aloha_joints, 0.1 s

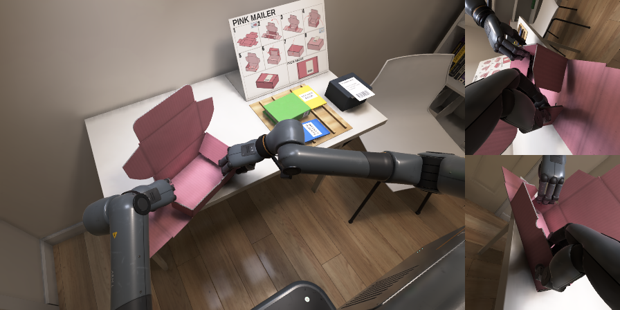R joints 26 33 -50 107 35 -51 -7, 537 12 826, 22 4 -97, 42 90 13, 14, tips 19 41 118, 26 75 124, 6 69 122, -13 40 64. L joints 6 37 -8 106 68 -65 -87, 565 245 827, 54 -1 -84, 2 100 0, 0, tips 17 -39 123, 24 -52 124, 6 -53 124, -13 -54 120. Torso joints 659. Base. Camera 167 225 1501, 52 -28 -81, -48 -88 0
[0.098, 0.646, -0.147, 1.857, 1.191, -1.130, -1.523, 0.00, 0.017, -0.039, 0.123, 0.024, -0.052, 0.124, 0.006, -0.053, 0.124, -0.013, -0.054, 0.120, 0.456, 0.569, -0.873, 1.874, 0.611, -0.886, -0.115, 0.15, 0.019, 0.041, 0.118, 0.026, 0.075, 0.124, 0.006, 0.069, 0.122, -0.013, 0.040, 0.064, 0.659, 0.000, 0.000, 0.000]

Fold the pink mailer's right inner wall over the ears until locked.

[0.103, 0.643, -0.150, 1.839, 1.189, -1.128, -1.525, 0.00, 0.024, -0.066, 0.110, 0.023, -0.039, 0.117, 0.006, -0.040, 0.118, -0.013, -0.050, 0.118, 0.534, 0.604, -0.911, 1.824, 0.743, -0.845, -0.293, 0.00, 0.019, 0.047, 0.117, 0.025, 0.062, 0.122, 0.006, 0.060, 0.121, -0.013, 0.040, 0.061, 0.658, 0.000, 0.000, 0.000]
